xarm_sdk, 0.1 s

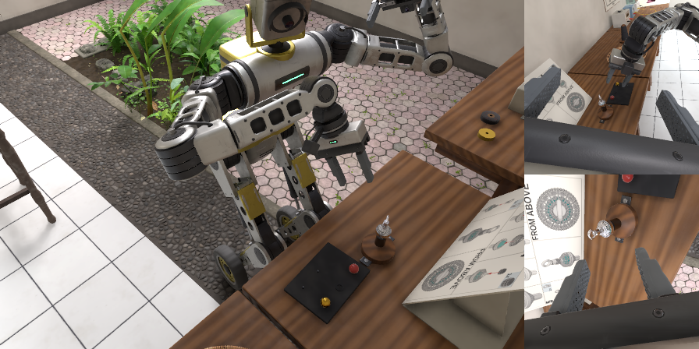R 443 -103 201, 50 14 -86, -74 -43 -51, 53. L 278 158 428, 48 -85 -19, -83 -38 -41, 110. Base. Camera 815 -620 835, -57 41 -71, 61 80 -2
right.set_servo_cartesian([442.9, -103.3, 200.9, -149.4, -6.3, -63.5])
right.set_gripper_position(411)
left.set_servo_cartesian([277.7, 157.5, 427.8, -115.1, -62.8, -127.9])
left.set_gripper_position(850)
base.move(0.0, 0.0, 0.0)

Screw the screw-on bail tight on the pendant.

right.set_servo_cartesian([427.4, -107.5, 206.3, -144.6, -6.9, -63.5])
left.set_servo_cartesian([278.2, 157.9, 427.9, -115.1, -62.8, -127.8])
base.move(-0.1, 0.0, 0.0)
